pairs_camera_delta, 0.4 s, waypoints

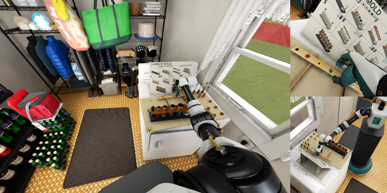R 276 -29 883, -2 72 69, -20 -68 71, 35, tips 15 22 125, 24 72 126, 6 72 125, -10 40 66, -21 39 59. Base. Head -26 43. Camera 1555, 2 -72 -69

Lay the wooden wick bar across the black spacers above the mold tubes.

position x=+2 y=+22 z=+18 rotation rx=+0.5 ry=+0.5 rz=+0.3 grip=+1 thumb thumb_x=+0 thumb_y=+0 thumb_z=+0 index index_x=+0 index_y=+1 index_z=+0 middle middle_x=+0 middle_y=+1 middle_z=+0 ring ring_x=+0 ring_y=+0 ring_z=+0 little little_x=+0 little_y=+0 little_z=+0 | base forward=+0 left=+0 turn_left=+0.0
